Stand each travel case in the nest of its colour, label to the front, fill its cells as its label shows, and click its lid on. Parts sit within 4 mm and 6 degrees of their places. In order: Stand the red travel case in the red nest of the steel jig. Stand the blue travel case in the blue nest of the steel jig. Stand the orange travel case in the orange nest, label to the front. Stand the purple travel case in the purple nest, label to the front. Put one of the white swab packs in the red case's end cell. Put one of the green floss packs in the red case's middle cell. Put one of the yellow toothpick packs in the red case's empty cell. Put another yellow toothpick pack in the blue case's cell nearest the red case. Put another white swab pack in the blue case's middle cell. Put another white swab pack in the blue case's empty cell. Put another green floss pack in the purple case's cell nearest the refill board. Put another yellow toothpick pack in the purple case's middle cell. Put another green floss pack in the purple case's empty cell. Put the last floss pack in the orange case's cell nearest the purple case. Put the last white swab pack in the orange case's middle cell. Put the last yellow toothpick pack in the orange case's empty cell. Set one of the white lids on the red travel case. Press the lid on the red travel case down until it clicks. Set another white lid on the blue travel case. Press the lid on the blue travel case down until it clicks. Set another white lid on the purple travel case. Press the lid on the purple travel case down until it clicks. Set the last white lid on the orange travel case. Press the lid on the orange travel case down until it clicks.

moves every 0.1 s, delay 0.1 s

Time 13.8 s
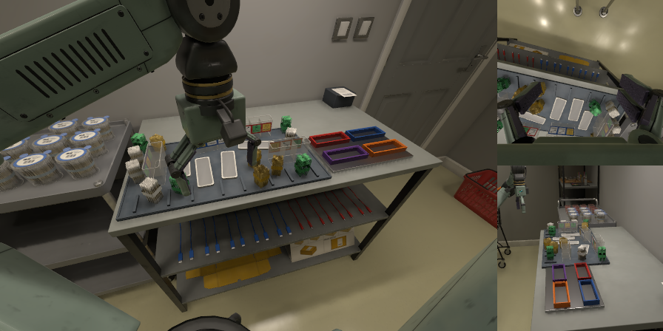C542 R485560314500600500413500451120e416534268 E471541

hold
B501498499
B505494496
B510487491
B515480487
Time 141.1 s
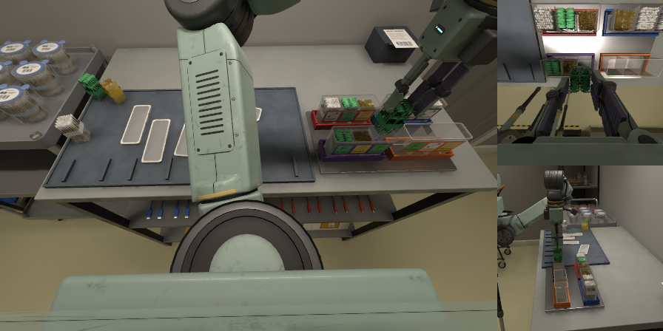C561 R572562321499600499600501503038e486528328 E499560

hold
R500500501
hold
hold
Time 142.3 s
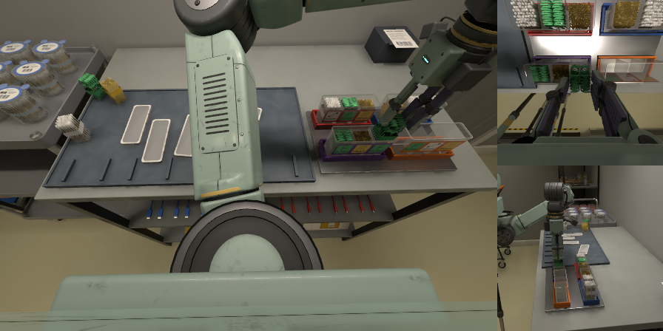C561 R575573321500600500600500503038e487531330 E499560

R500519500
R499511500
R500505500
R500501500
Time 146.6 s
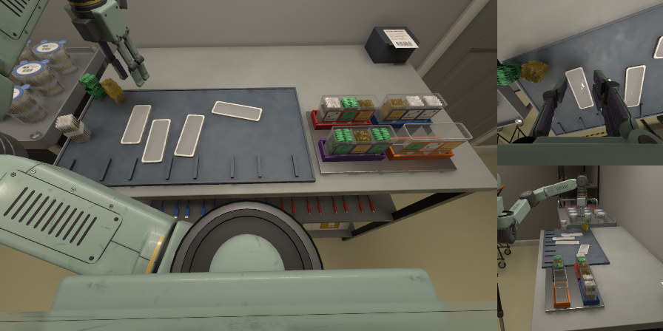C560 R419576363501600499596499472045e417543277 E499560

R448501516501503501500
R449501516
R449501517501501501500
R457503514501501502500
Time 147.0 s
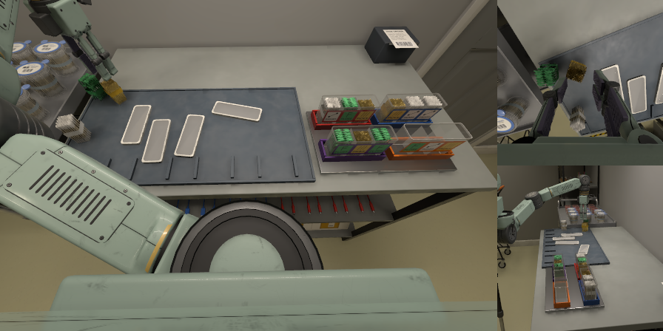C560 R396577369501600500595499468045e421544287 E499560

R470504510
R483502507
R494501505
hold
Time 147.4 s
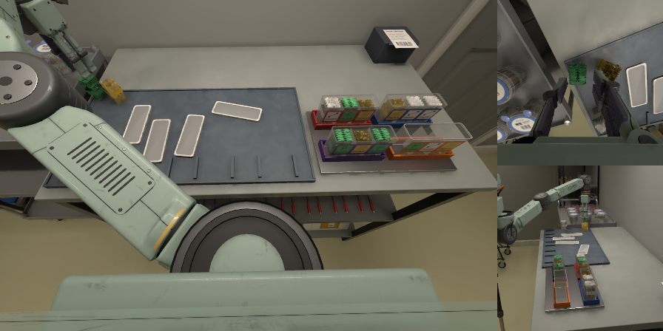C561 R382578373501600500594499467045e428544300 E499560

hold
hold
hold
hold
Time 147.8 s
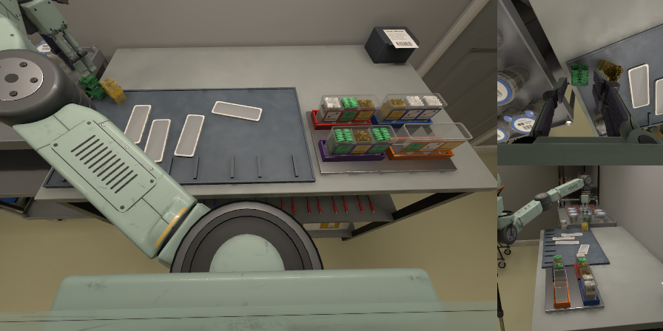C561 R381578373500600500594500467045e428544301 E499560

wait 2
R500505499500501500500
R500511499
R499514499
R500513499
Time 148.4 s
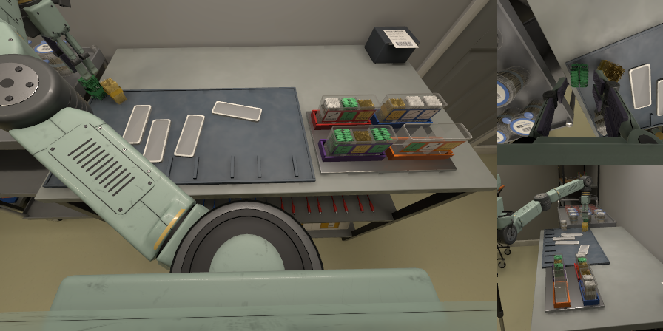C560 R381580373499600500594501466045e427546299 E499560

R500510499
R500506500
hold
R500501500
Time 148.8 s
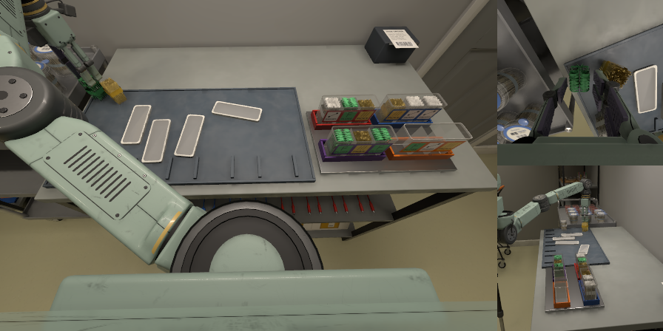C560 R381585373500600500594501466045e425548297 E499560

R500500500500500500491
hold
hold
hold
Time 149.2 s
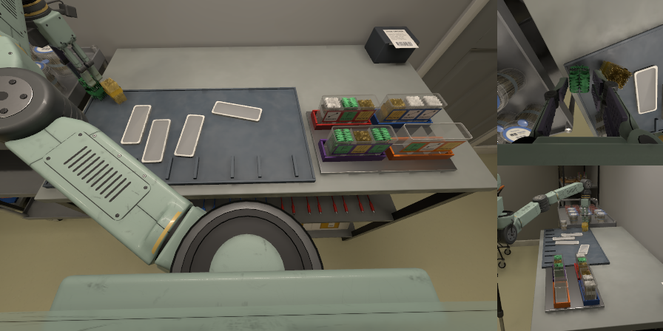C561 R381585373500600500594501466039e425548297 E499560

R500499500
R500491500
R500479500
R503464500501501501500
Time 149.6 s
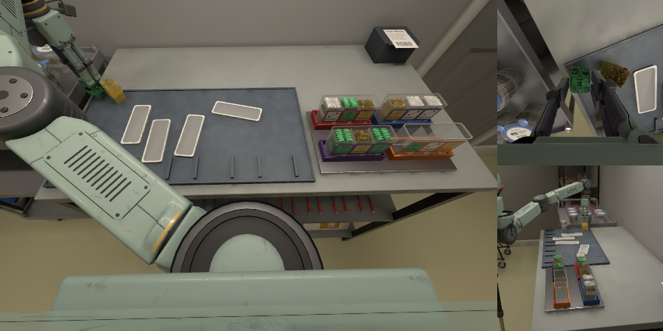C561 R381584373500600500594500466038e425547297 E499560

R508454498502500502500
R520455495500500501500
R533462491498500498500
R542479490498499498500
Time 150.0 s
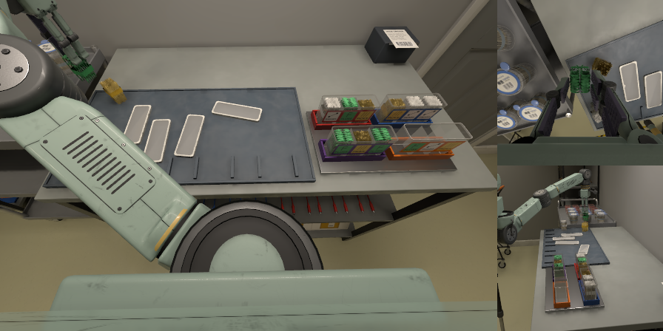C560 R386566372498600502594502466038e430538299 E499560

R547491488499498499500
R551498487500498499500
R554500486500497499500
R555501486499497499500
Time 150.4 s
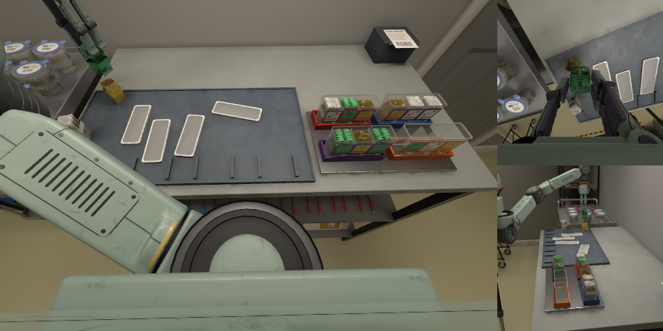C560 R405560367499600501595501468038e424535286 E499560

R555501486499497499500
R554501487500497498500
R555501487500497498500
R555501486499496499500
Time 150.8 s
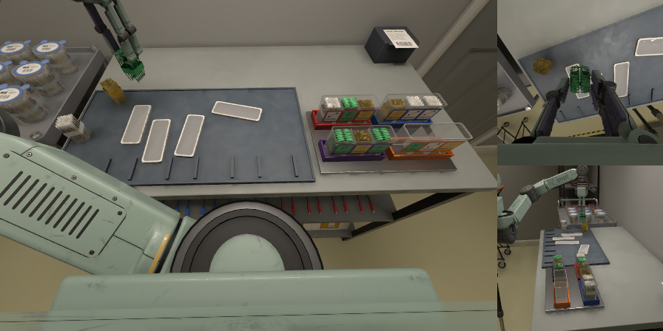C561 R429560362499600500596501472038e421533278 E499560

R555500487499496499500
R556500487500497499500
R555500487500497499500
R554501486500496498500
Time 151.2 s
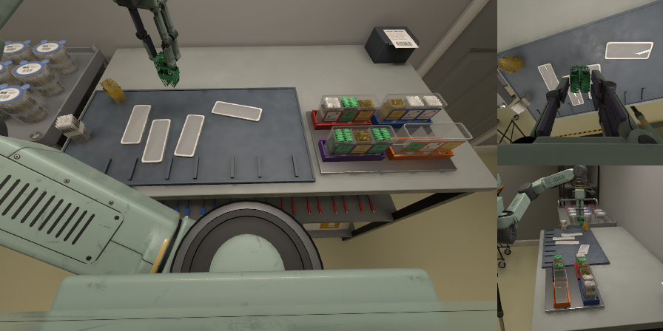C561 R453560356499600500597501477038e423530277 E499560

R556501486500496498500
R555501487499497499500e509495514
R556500487499497499500e509502523
R555500487500497499500e511499522
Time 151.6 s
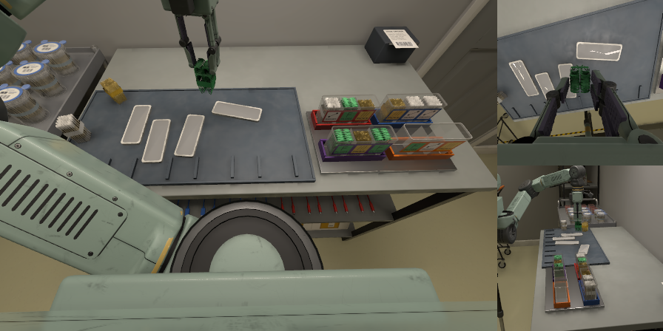C560 R476560351499600500598501482038e427526281 E499560

R555500487500497499500e514501526
R554500487500497499500e517500528
R554501487500496499500e519504533
R554500487500496500500e523500532
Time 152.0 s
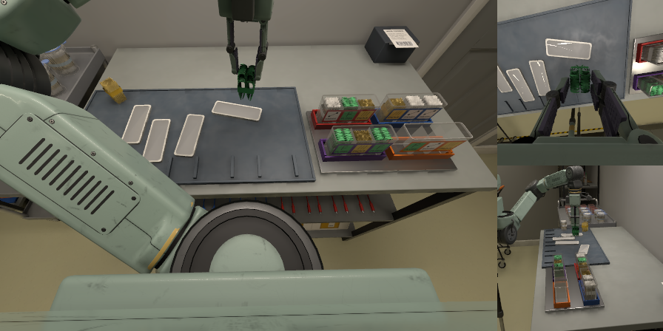C560 R500560345500600500599500487038e432526292 E499560

R555500487500497500500e528502535
R555500487500497499500e531499532
R553500487499497499500e534502533
R554500486500497499500e538499531
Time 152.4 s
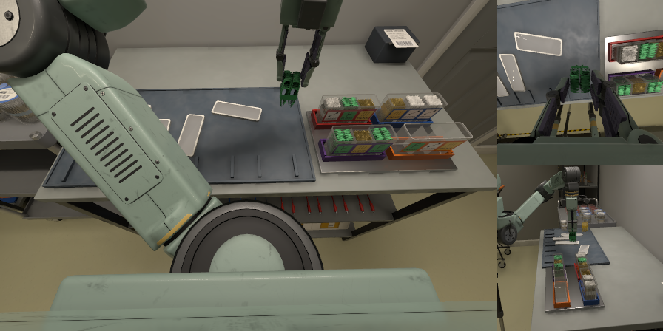C561 R523560340499600500600501492038e444526306 E499560

R554501487500497499500e541502530
R554500487500497499500e544501526
R553500487500497499500e547505526
R554500487500496500500e549502522
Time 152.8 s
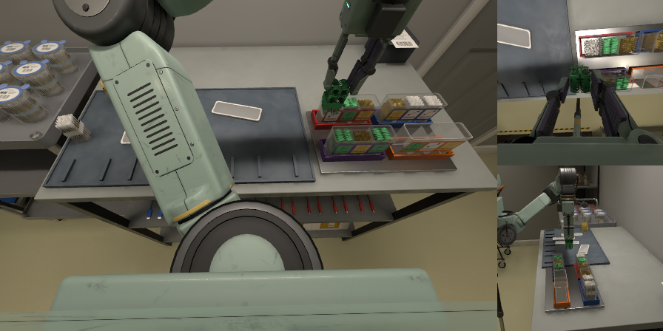C561 R547560334499600500600501496038e462526319 E499560

R554501487500497500500e551501517
R553501487501497499500e552504514
R554502487e551503509
R553502488500498499500e550498503
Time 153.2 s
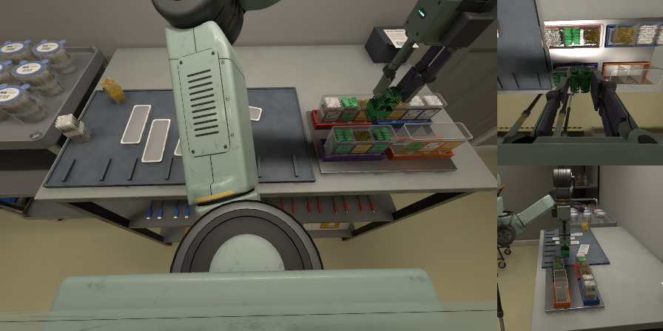C560 R571560328499600500600501501038e485527328 E499560

R552502487
R541503490
R528504494
R515502498
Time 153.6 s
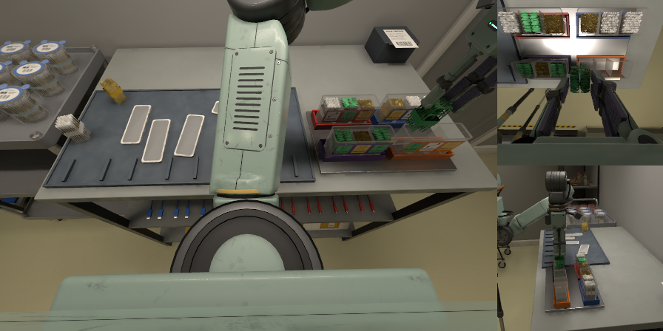C560 R592561323499600500600501503038e506526328 E499560

hold
hold
hold
hold
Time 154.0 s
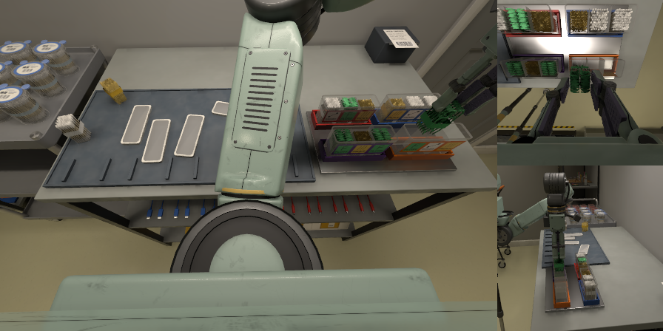C560 R596562322500600500600500503038e509526327 E499560

hold
R500505500
R499509501
R499512501
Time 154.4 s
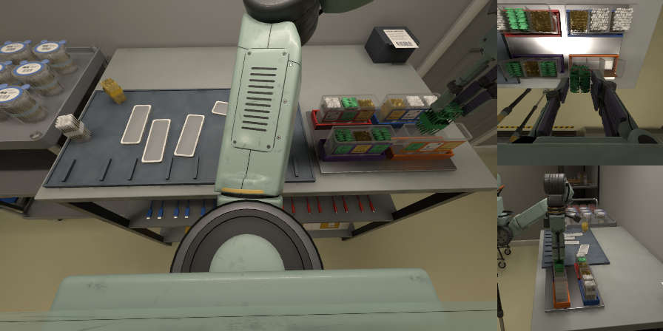C560 R596563323500600500600500503038e509526328 E499560

R500514500
R501518500
R501522500
R500525500
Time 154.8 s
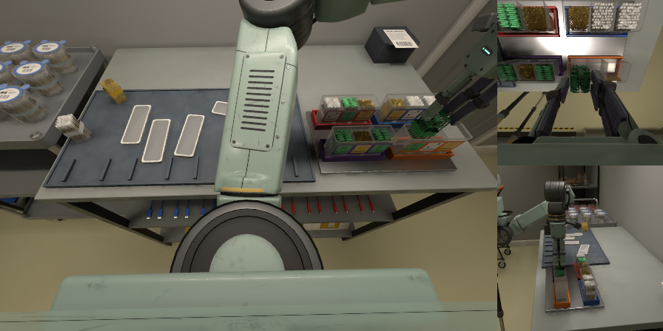C560 R596570323500600500600500503038e508529329 E499560

R500525500
R500518500
R500511500
R500504500
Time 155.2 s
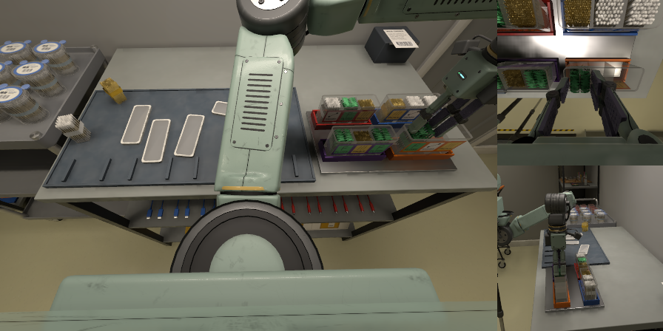C561 R596579323500600500600500503038e507532331 E499560

R500501500
hold
hold
R500501500500500500511
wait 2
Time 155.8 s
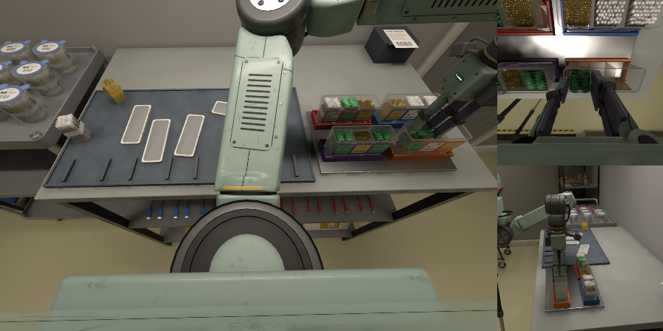C560 R596580323500600500600500503038e507533331 E499560

hold
hold
hold
R497497500
R490492501
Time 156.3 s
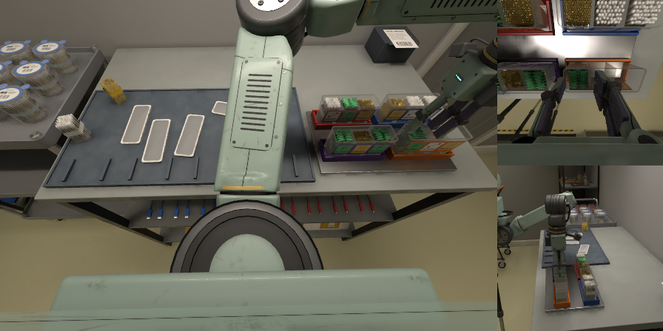C560 R596580323500600500600500503049e507533331 E499560

R477490501500500500506
R461493502e463500501
R451497503e453504501
R446499503500499500500e448505498
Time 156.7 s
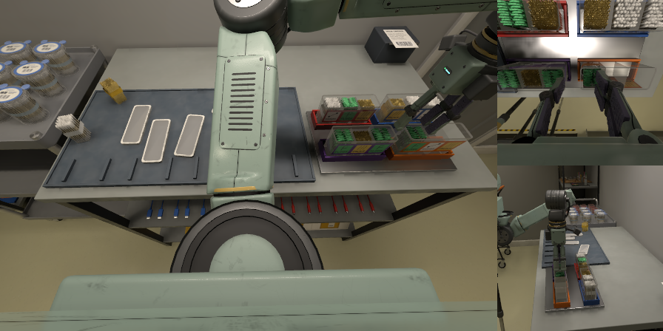C560 R586577323500600500600500503055e497532331 E499560

R445500503500498501500
R444500503499497501500
R444500503
R444500503499498501500e447512485
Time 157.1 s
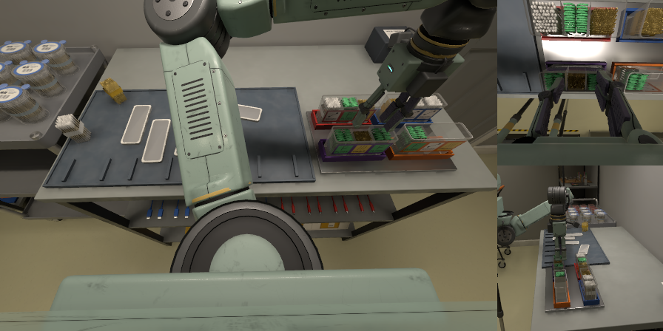C560 R563576324501600500600499506055e474534329 E499560

R445500503500497501500e450514483
R445500503500497501500e451515479
R444500503e451514474
R444500503499498501500e451504463
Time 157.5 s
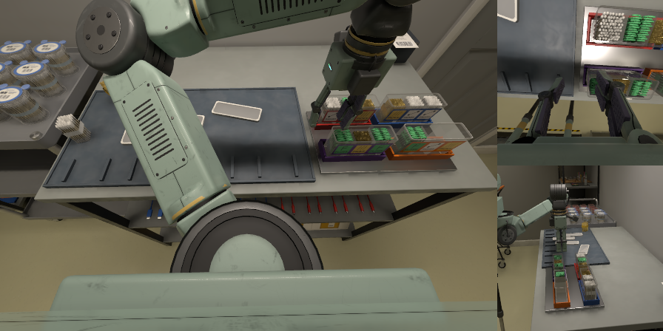C561 R539576325501600501600499510055e451540321 E499560

R444500503499497501500e453500457
R444500503500497501500e456498451
R444500503500497501500e460495446
R444499503500497501500e466497446
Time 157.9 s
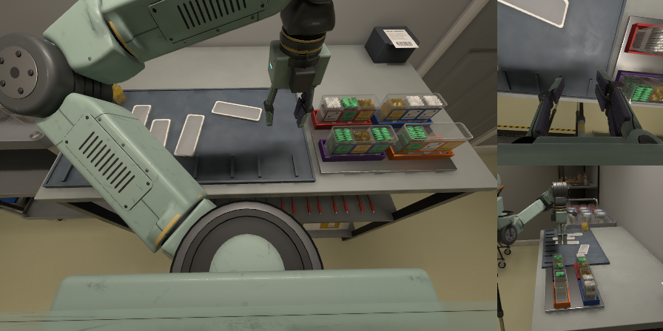C561 R515577326500600500599500513055e431542303 E499560

R445499503500498500500e472499447
R445500503500498500500e478501450
R445500503500497501500e483499451
R445500503500497501500e487500454
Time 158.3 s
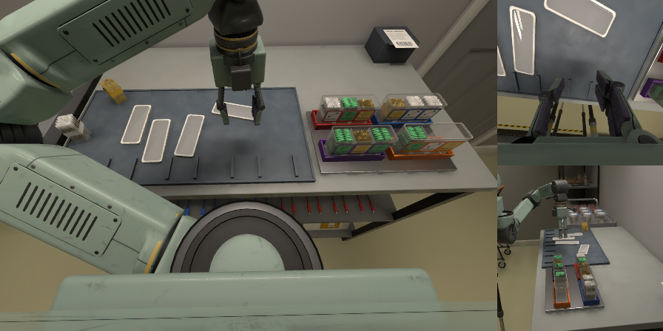C561 R491576327501600500599499517055e418542279 E499560

R446500503500497501500e491497455
R444500503e494497458
R444500503500498501500e496500465
R445500503500497501500e499496468
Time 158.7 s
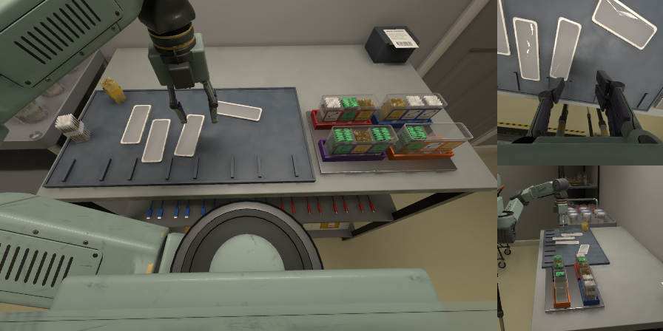C561 R467576328500600500598500521055e414541259 E499560

R446500503500497501500e500497474
R445499503500497501500e499503481
R446500504500497500500e501499484
R444501504e503493485
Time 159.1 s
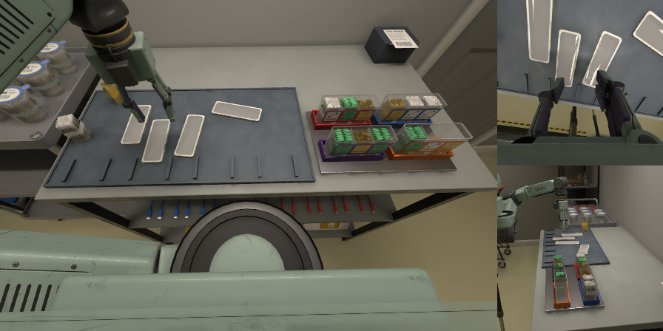C560 R443576329500600500597500525055e413542248 E499560

R445500503500498501500e502496490
R444501503500497501500
R446501504
R446501504501498501500
